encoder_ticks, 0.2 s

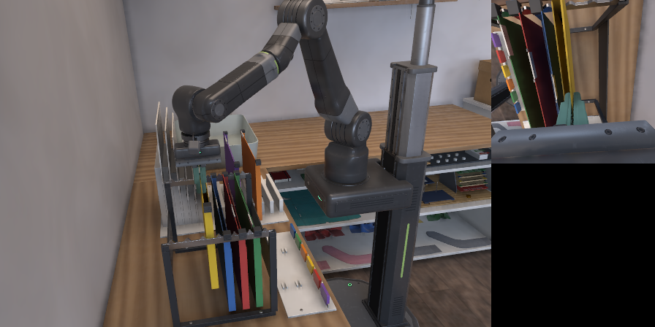R joints -34 41 68 0 71 125, 569 267 309, 0 0 -100, 100 -1 0, 2. Torso joints 526. Base. Camera 592 1194 766, -14 -91 -40, -98 17 -5
1660,2516,2818,2049,2857,3468,2,526,0,0,2048

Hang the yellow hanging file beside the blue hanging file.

1659,2550,2853,2048,2789,3468,0,526,0,0,2048
